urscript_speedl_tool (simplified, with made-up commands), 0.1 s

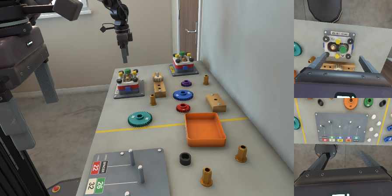R -180 156 253, 0 100 0, 14 0 -99, 110. L -134 298 967, 0 100 0, -3 0 100, 106. Base. Camera 470, -4 49 87, 100 9 0

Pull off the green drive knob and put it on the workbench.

right: speedl(in_tool([0.000, 0.000, 0.000, 0.00, 0.00, 0.00]), a=5)
right: rq_move(0)
left: speedl(in_tool([0.007, -0.001, 0.134, 0.00, 0.00, 0.00]), a=5)
left: rq_move(89)
set_base([0.000, 0.000, 0.00])
